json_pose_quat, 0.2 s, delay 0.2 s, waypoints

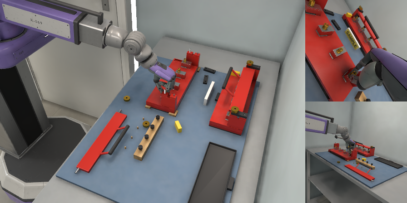R 696 129 84, 7 -16 -99, 92 40 0, 0, tips 15 38 122, 16 61 122, 6 33 77, -8 29 70, -17 30 62. Base. Camera 1029 -627 820, -33 64 -69, 89 46 0
{"arm": {"position": [0.696, 0.129, 0.084], "rotation": [0.073, 0.544, 0.834, -0.046], "gripper": 0.000, "thumb": [0.015, 0.038, 0.122], "index": [0.016, 0.061, 0.122], "middle": [0.006, 0.033, 0.077], "ring": [-0.008, 0.029, 0.070], "little": [-0.017, 0.030, 0.062]}, "base": [0.000, 0.000, 0.000]}

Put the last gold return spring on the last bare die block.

{"arm": {"position": [0.695, 0.129, 0.084], "middle": [0.006, 0.033, 0.078], "ring": [-0.008, 0.030, 0.069], "little": [-0.017, 0.031, 0.063]}, "base": [0.001, -0.001, 0.000]}
